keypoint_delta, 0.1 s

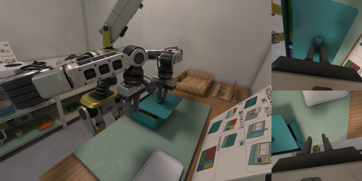R -2 284 397, 0 100 0, -59 0 -80, 34. L 149 324 571, 1 100 1, 80 0 -60, 17. Base. Camera 449, 2 44 90, 100 -4 0

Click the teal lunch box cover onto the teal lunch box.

R500500500 L491501508486500510513500489 B500500500
